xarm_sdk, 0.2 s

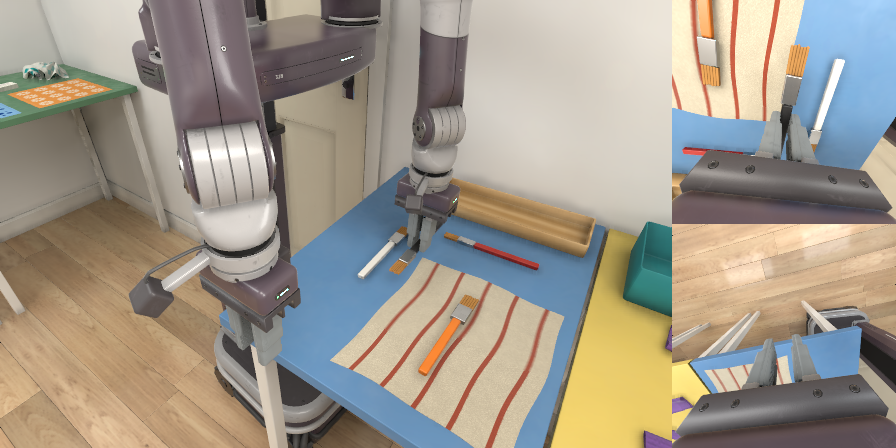R 407 -374 149, -1 0 -100, -100 -7 1, 24. L 389 5 67, -1 1 -100, -100 -9 1, 13. Base. Camera 668 -533 518, -55 61 -58, 74 67 0
right.set_servo_cartesian([407.3, -374.5, 149.5, 179.6, 0.3, -85.7])
right.set_gripper_position(219)
left.set_servo_cartesian([389.4, 5.0, 66.6, 179.2, 0.5, -84.7])
left.set_gripper_position(120)
base.move(0.0, 0.0, 0.0)

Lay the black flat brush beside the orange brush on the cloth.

right.set_servo_cartesian([407.1, -374.4, 149.5, 179.6, 0.4, -85.7])
left.set_servo_cartesian([427.8, -33.0, 65.7, 179.5, 0.1, -84.7])
left.set_gripper_position(3)
base.move(-0.1, -0.2, 0.0)
